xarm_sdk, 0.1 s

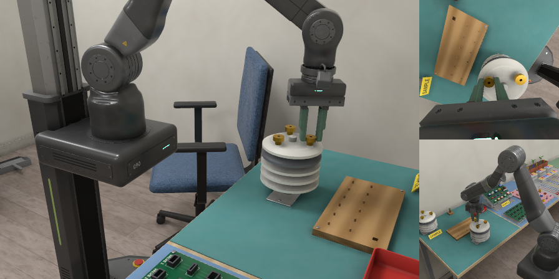R 563 48 156, 0 0 -100, -90 -44 0, 24. Base. Camera 745 -754 480, -44 81 -39, 88 47 0
arm.set_servo_cartesian([563.4, 48.2, 156.2, 179.9, 0.0, -63.9])
arm.set_gripper_position(183)
base.move(0.0, 0.0, 0.0)

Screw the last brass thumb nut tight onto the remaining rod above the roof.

arm.set_servo_cartesian([563.0, 47.9, 156.1, 179.9, 0.0, -69.9])
arm.set_gripper_position(109)
base.move(-0.1, 0.0, 0.0)
